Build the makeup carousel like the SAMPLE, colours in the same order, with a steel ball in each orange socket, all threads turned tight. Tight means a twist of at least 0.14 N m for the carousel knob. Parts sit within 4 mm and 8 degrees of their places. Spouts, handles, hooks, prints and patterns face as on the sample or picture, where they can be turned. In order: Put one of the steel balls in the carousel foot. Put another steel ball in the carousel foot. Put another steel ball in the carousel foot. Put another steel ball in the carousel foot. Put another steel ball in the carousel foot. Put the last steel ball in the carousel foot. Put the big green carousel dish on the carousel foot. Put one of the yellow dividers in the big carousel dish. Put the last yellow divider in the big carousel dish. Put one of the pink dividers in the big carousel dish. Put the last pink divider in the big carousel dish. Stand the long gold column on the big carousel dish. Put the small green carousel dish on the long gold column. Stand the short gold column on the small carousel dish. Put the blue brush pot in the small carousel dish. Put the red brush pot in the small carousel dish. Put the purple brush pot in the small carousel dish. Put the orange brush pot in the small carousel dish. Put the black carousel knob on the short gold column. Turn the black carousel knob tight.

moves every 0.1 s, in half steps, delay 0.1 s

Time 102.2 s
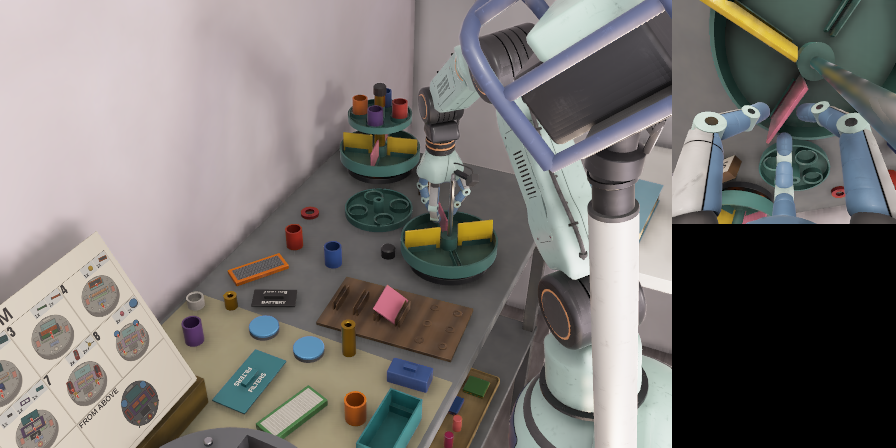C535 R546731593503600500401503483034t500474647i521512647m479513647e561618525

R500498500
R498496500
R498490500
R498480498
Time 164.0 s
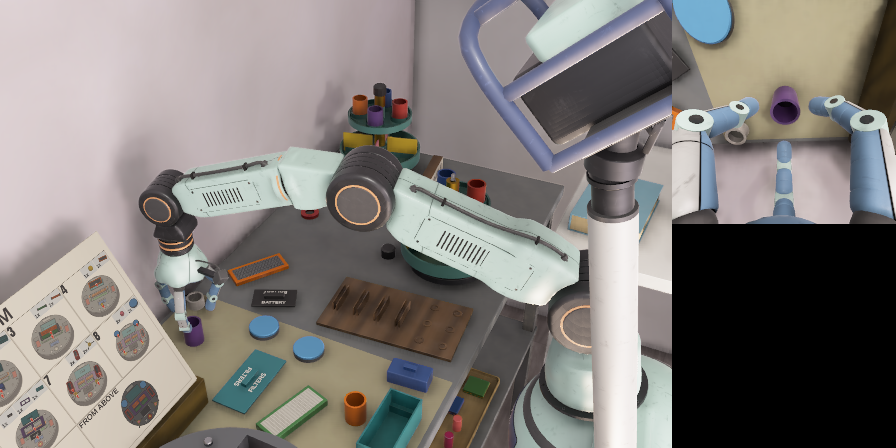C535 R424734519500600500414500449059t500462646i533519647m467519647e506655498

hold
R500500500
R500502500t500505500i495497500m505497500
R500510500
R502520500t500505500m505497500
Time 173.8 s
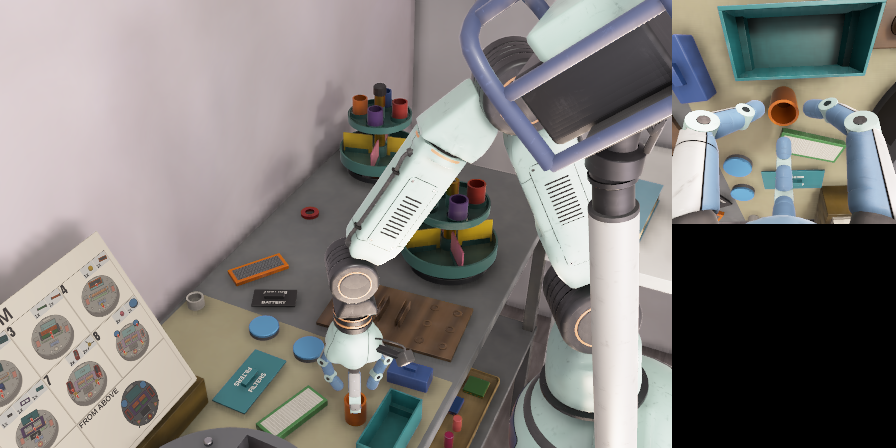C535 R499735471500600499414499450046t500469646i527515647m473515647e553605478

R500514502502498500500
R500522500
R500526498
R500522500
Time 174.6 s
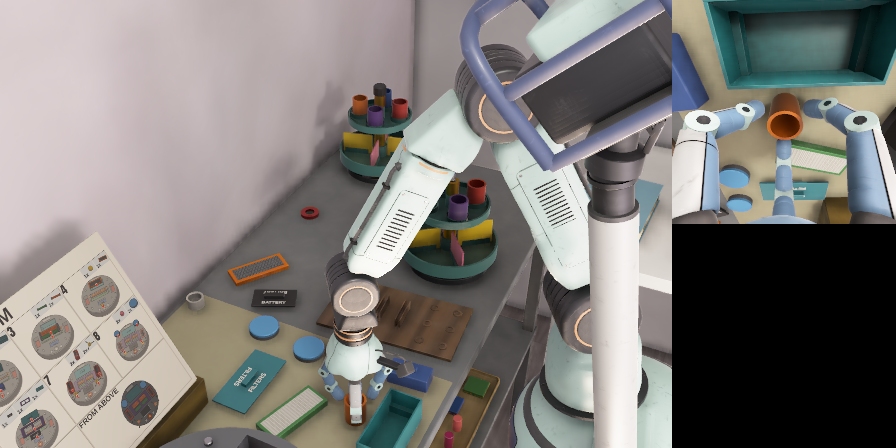C535 R499742471500600500414500449046t500469646i527515647m473515647e548607478

hold
Rt500504500i495498500m505498500
hold
Rt500504500i495498500m505497500
Rt500504500i495497500m504497500
Rt500504500i496497500m504497500
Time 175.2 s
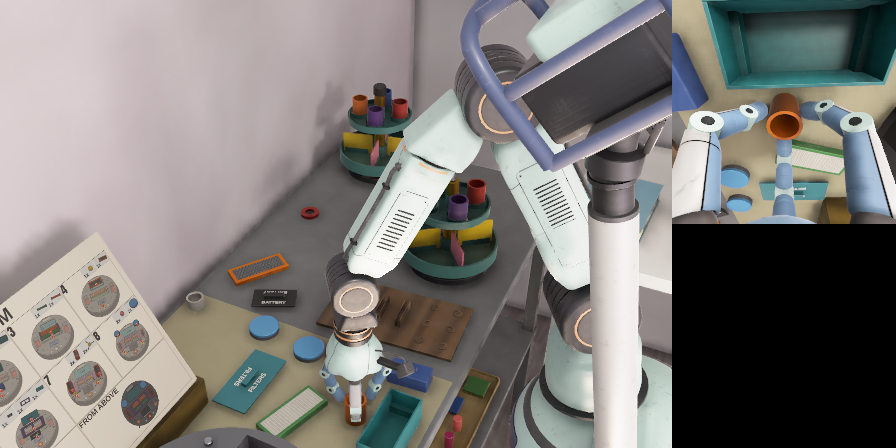C535 R499741471500600500414500449038t500473646i523514647m477513647e548607478

Rt500504500i495497500m505497500
Rt500501500i497498499m503498499
Rt500504498i493496496m507496496
Rt500508496i489494494m511494494
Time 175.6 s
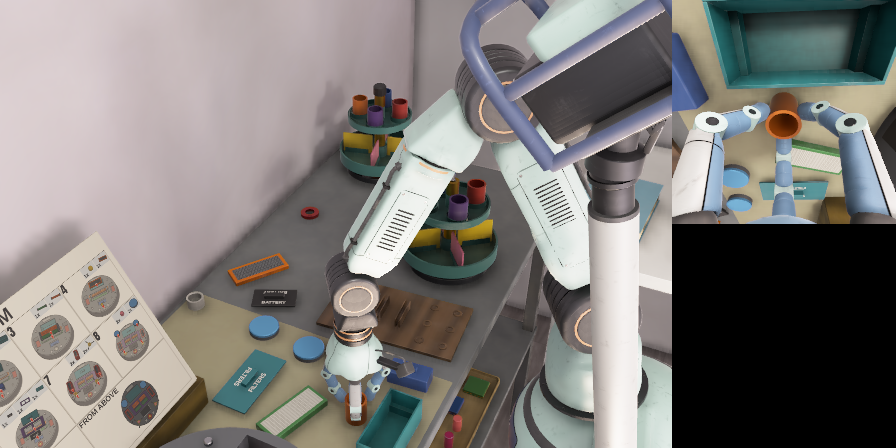C535 R499741471500600500414500449033t500475647i521512647m479512647e548607478

Rt500509496i488494494
Ri489495495
hold
hold
R500484500
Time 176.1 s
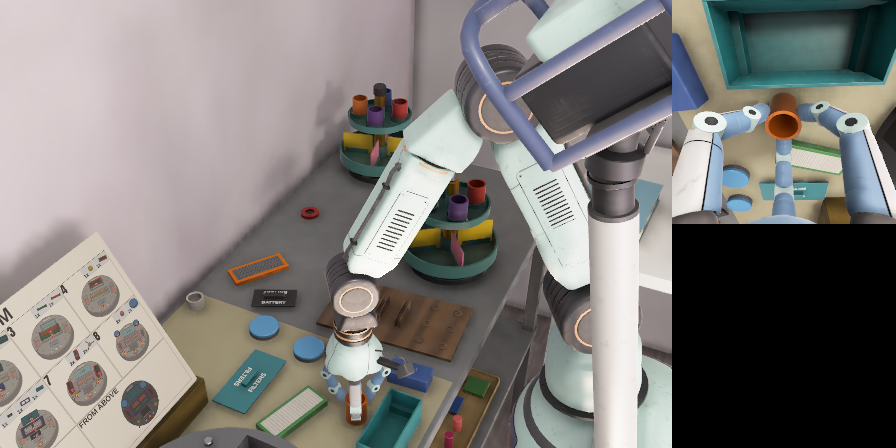C535 R499742471500600500414500449031t500476646i520512646m480511646e548607478

R501466506
R510450528
R520438555500498500500
R531440577500496500500
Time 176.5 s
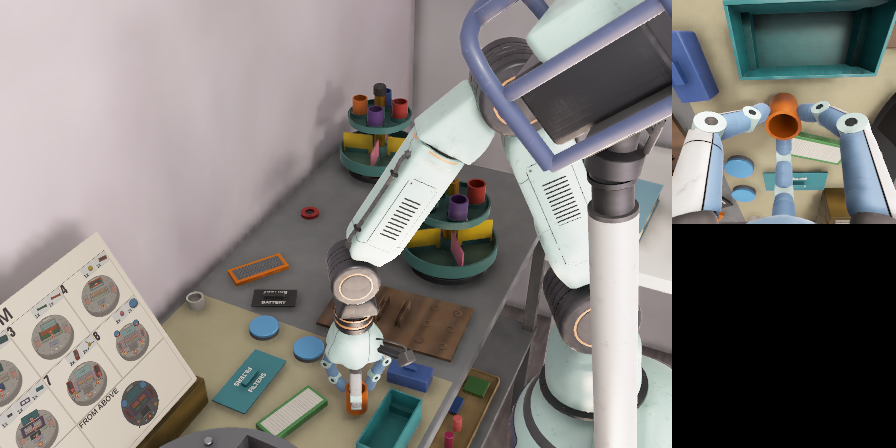C535 R500735474500600500414500449031t500476646i520512646m480511646e554604478

R536450591
R537458596500496498500
R537464598502496498500
R537466598502496498500
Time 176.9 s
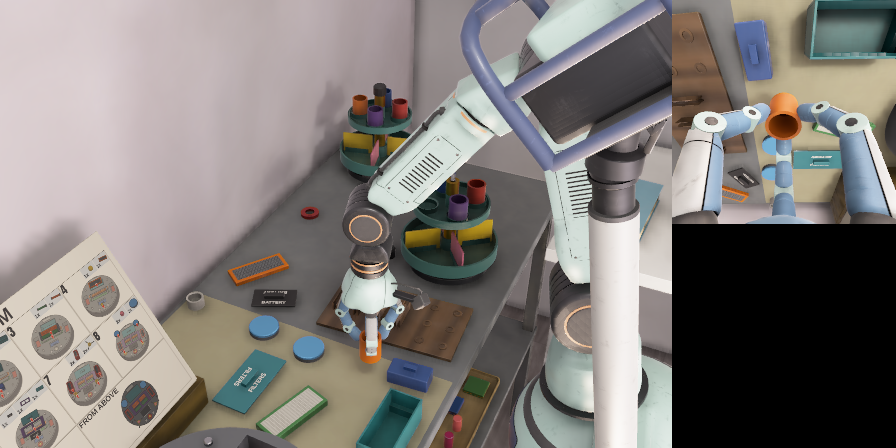C535 R507723492499600499416499446031t500476646i520512646m480511646e568600480

R538466600
R538466600502498500500
R538468600502496500500
R538466600503496497500
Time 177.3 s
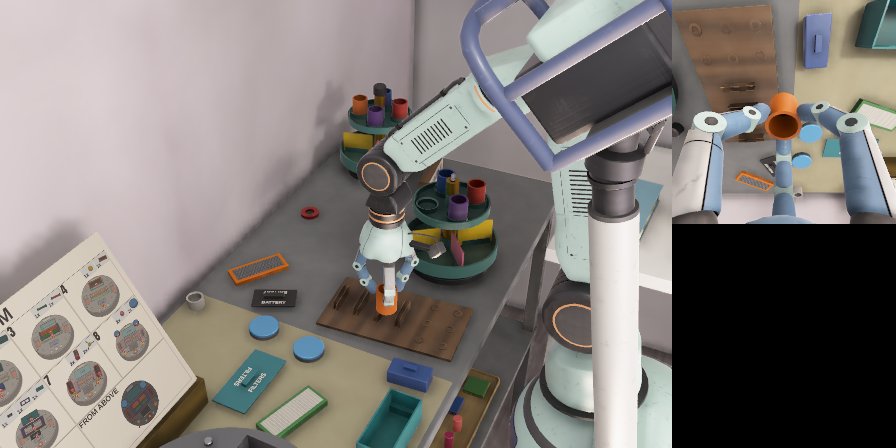C535 R515716514500600499417499445031t500476646i520512646m480511646e573599479

R538466600503496497500
R538468600
R540468602502496498500
R540468602
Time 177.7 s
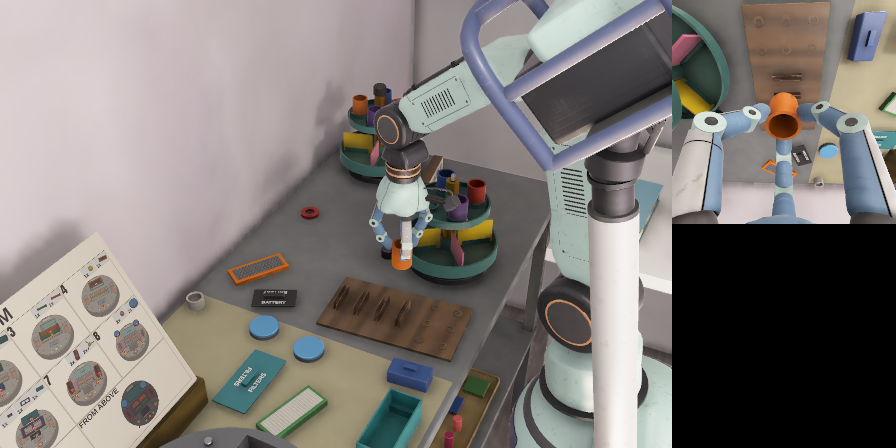C535 R523708536500600500418500442031t500476646i520512646m480511646e572600481

R538468602502496498500
R538468602
R538472600502498500500
R534484591502496500500
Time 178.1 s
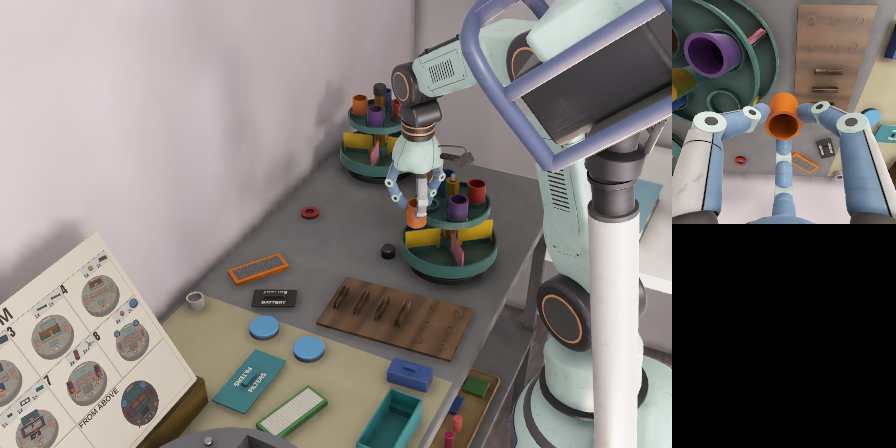C535 R531701558501600500420501440031t500476646i520512646m480511646e568601489

R528498576
R518512547
R509518521
R502512508
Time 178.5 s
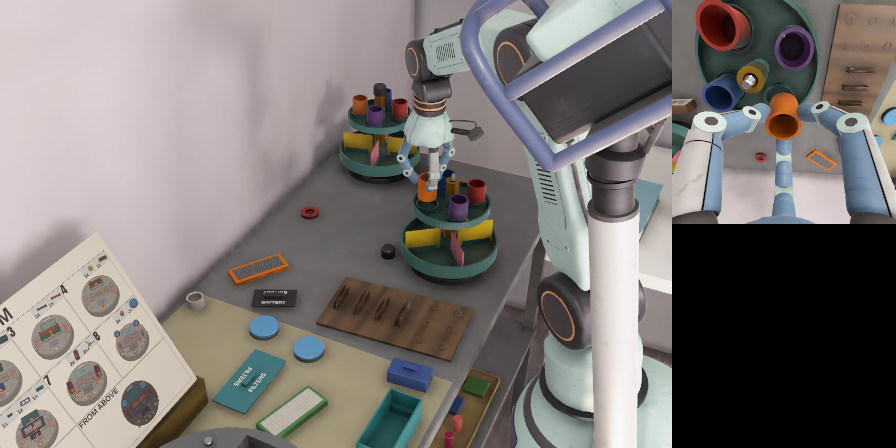C535 R537700575501600500421501438031t500476646i520512646m480511646e565604499

R500504502
hold
hold
R500504498
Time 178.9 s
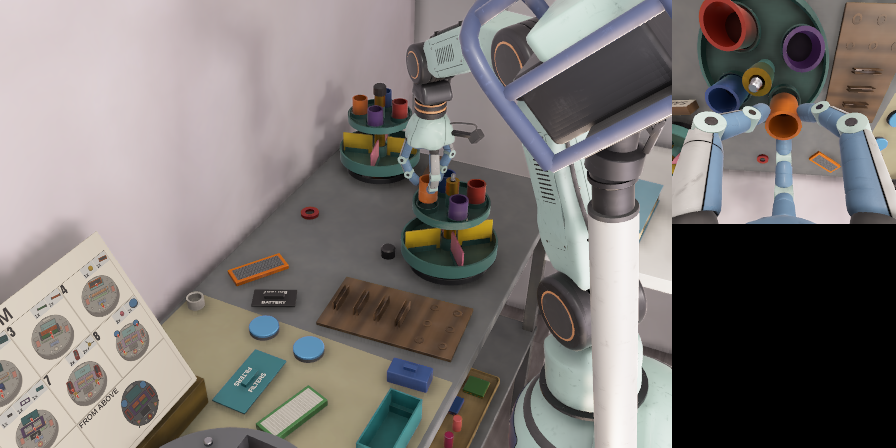C535 R537701576501600501421501439031t500476646i520512646m480511646e565605500

R500508500
R500512500
R500518500
R500518500
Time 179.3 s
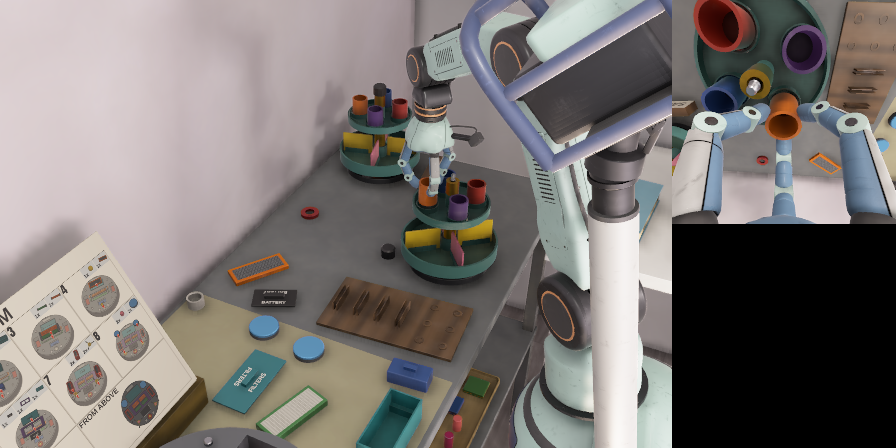C535 R537703576501600501421501438031t500476646i520512646m480511646e565605501

R500516500
R500512500
R500508500
hold
